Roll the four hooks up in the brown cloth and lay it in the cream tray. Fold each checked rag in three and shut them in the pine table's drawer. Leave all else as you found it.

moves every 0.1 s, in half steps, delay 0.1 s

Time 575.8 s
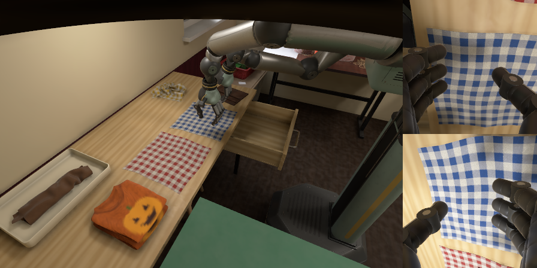C540 R516638490465592518583539460050t500466645i523533647m500533647r477533647e624605491 L508643448500600500410500543051t500535645i523466647m500466647r477466647e545536393

R470504455494498540500e522514527
R478508455487500542500e527516528
R484508459478502542500e530516534
R492506465468506538500e531514540
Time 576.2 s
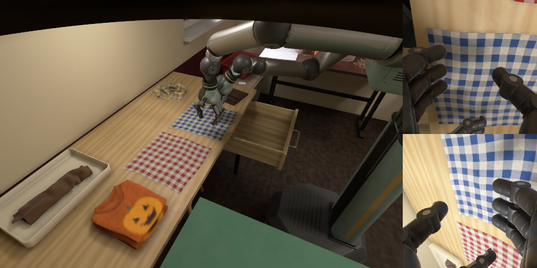C540 R508638480440579516569560459050t500466645i523533647m500533647r477533647e628608497 L508643448500600500410500543051t500535645i523466647m500466647r477466647e545536393

R500508475463508532500e532512542
R505508484456508529500e533510543
R510506490452506524500e536506544
R519506494447506520500e538504548
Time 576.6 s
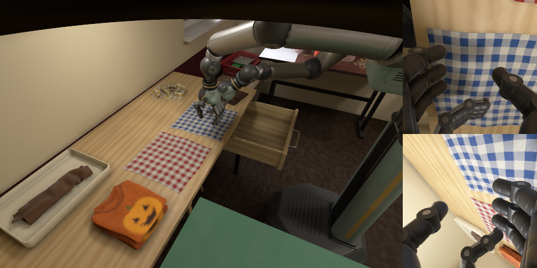C540 R507640473421562498549560437050t500466645i523533647m500533647r477533647e638611508 L508643448500600500410500543051t500535645i523466647m500466647r477466647e545536393

R527504494444506515500e537500550
R532504496443504509500e536498549
R538502495438500504500e537494550
R548504487436496499500e535490551
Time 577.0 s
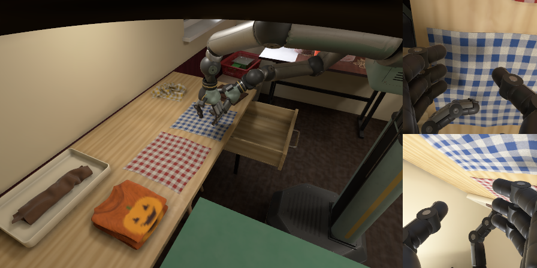C540 R513641471416549478541532415050t500466645i523533647m500533647r477533647e646611519 L508643448500600500410500543051t500535645i523466647m500466647r477466647e545536393

R556502481434492493500e531486552
R562500472435484486500e524480551
R567496456441472480500e507470549
R567494440456458479500e478456542
